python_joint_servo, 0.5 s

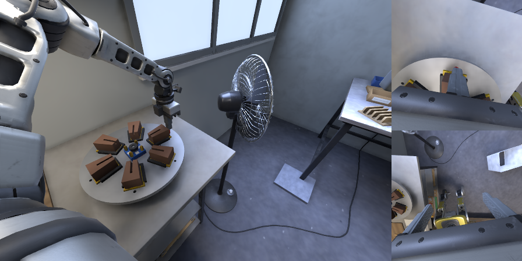R joints 149 32 -117 94 -42 97 -127, 373 -150 1286, 0 0 -100, 0 -100 0, 110. L joints -55 139 21 86 -54 53 1, 479 363 970, 0 1 -100, -27 -96 -1, 0. Torso joints 470. Base. Head 28 41. Camera 112 38 1352, 67 36 -65, 47 -88 0
right.servo_j([2.600, 0.563, -2.038, 1.634, -0.737, 1.700, -2.224])
right.gripper.move(0.110)
left.servo_j([-0.954, 2.426, 0.358, 1.505, -0.940, 0.926, 0.014])
left.gripper.move(0.000)
torso.move(0.470)
base.move(0.000, 0.000, 0.000)
head.move(0.490, 0.708)

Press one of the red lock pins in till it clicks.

right.servo_j([2.602, 0.563, -2.037, 1.632, -0.735, 1.704, -2.224])
left.servo_j([-0.928, 2.419, 0.350, 1.519, -0.936, 0.938, 0.011])
torso.move(0.468)
head.move(0.489, 0.707)
